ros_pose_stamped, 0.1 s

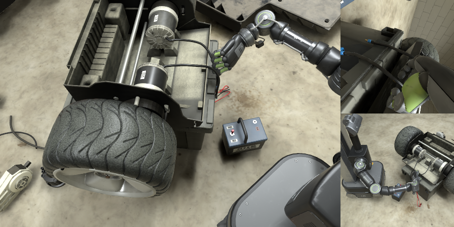R 591 -139 360, 70 54 -47, -61 79 0, 15, tips 18 29 98, 20 71 98, 6 50 71, -12 46 64, -26 44 58. Camera 172 295 1119, 42 -23 -88, -63 -77 -10
pose: {position: {x: 0.5911, y: -0.1388, z: 0.3599}, orientation: {x: -0.278, y: 0.811, z: 0.167, w: 0.487}}
gripper: {position: 0.0151}
thumb: {thumb_x: 0.0182, thumb_y: 0.0293, thumb_z: 0.0977}
index: {index_x: 0.0205, index_y: 0.0714, index_z: 0.0979}
middle: {middle_x: 0.0064, middle_y: 0.0498, middle_z: 0.0710}
ring: {ring_x: -0.0119, ring_y: 0.0462, ring_z: 0.0638}
little: {little_x: -0.0258, little_y: 0.0438, little_z: 0.0582}

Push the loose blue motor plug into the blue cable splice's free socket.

pose: {position: {x: 0.5911, y: -0.1389, z: 0.3598}, orientation: {x: -0.278, y: 0.811, z: 0.167, w: 0.487}}
gripper: {position: 0.0078}
thumb: {thumb_x: 0.0182, thumb_y: 0.0342, thumb_z: 0.0967}
index: {index_x: 0.0205, index_y: 0.0665, index_z: 0.0969}
middle: {middle_x: 0.0064, middle_y: 0.0498, middle_z: 0.0711}
ring: {ring_x: -0.0119, ring_y: 0.0463, ring_z: 0.0639}
little: {little_x: -0.0258, little_y: 0.0438, little_z: 0.0585}
